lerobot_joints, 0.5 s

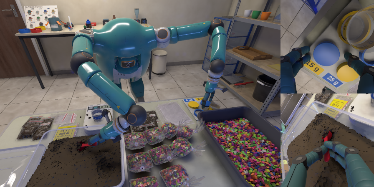R joints 124 30 -109 50 89 -110 -81, 605 -230 84, -23 -73 -65, -62 62 -49, 0, tips 0 -7 144, 12 1 145, -12 6 146. L joints 78 106 -67 116 -88 61 -20, 425 425 25, 1 0 -100, 59 -80 0, 78, tips 0 48 146, 12 -47 147, -12 -47 147. Torso joints 269. Base. Camera 1019 -131 576, -80 19 -56, 24 97 -1
{"right_j1.pos": 123.9, "right_j2.pos": 29.6, "right_j3.pos": -108.8, "right_j4.pos": 49.5, "right_j5.pos": 88.9, "right_j6.pos": -109.9, "right_j7.pos": -80.8, "right_grip.pos": 0, "right_thumb_x.pos": 0.0, "right_thumb_y.pos": -6.8, "right_thumb_z.pos": 144.3, "right_index_x.pos": 11.5, "right_index_y.pos": 1.1, "right_index_z.pos": 144.7, "right_middle_x.pos": -11.5, "right_middle_y.pos": 6.1, "right_middle_z.pos": 146.4, "left_j1.pos": 77.5, "left_j2.pos": 106.0, "left_j3.pos": -66.8, "left_j4.pos": 115.8, "left_j5.pos": -88.4, "left_j6.pos": 61.4, "left_j7.pos": -20.4, "left_grip.pos": 61, "left_thumb_x.pos": 0.0, "left_thumb_y.pos": 47.8, "left_thumb_z.pos": 145.8, "left_index_x.pos": 11.5, "left_index_y.pos": -47.0, "left_index_z.pos": 146.8, "left_middle_x.pos": -11.5, "left_middle_y.pos": -46.7, "left_middle_z.pos": 146.7, "t1.pos": 268.7, "forward.pos": 0.0, "left.pos": 0.0, "turn_left.pos": 0.0}

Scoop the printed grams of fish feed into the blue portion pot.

{"right_j1.pos": 123.9, "right_j2.pos": 29.6, "right_j3.pos": -108.8, "right_j4.pos": 49.6, "right_j5.pos": 88.9, "right_j6.pos": -109.9, "right_j7.pos": -80.8, "right_grip.pos": 18, "right_thumb_x.pos": 0.0, "right_thumb_y.pos": -19.9, "right_thumb_z.pos": 145.3, "right_index_x.pos": 11.5, "right_index_y.pos": 18.1, "right_index_z.pos": 146.2, "right_middle_x.pos": -11.5, "right_middle_y.pos": 21.2, "right_middle_z.pos": 146.3, "left_j1.pos": 77.5, "left_j2.pos": 106.0, "left_j3.pos": -66.8, "left_j4.pos": 115.8, "left_j5.pos": -88.4, "left_j6.pos": 61.4, "left_j7.pos": -20.4, "left_grip.pos": 62, "left_thumb_x.pos": 0.0, "left_thumb_y.pos": 48.0, "left_thumb_z.pos": 145.8, "left_index_x.pos": 11.5, "left_index_y.pos": -47.3, "left_index_z.pos": 146.8, "left_middle_x.pos": -11.5, "left_middle_y.pos": -46.8, "left_middle_z.pos": 146.7, "t1.pos": 268.6, "forward.pos": -0.1, "left.pos": 0.0, "turn_left.pos": 0.0}
